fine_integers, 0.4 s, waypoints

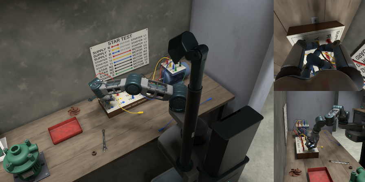R 642 281 858, 29 -31 -90, 60 -68 43, 0, tips 0 -20 157, 12 0 152, 0 -24 98, -7 0 150. Base. Camera -532 624 2006, 67 -32 -67, -49 -87 -7
64243,28116,85804,25463,9689,2282,0,0,-1970,15710,1203,0,15155,0,-2372,9812,-656,0,14959,0,0,0

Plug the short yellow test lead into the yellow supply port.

64225,28101,83950,25403,9757,2140,0,0,-1975,15708,-129,0,14433,0,-2389,9792,715,0,14098,4,3,9
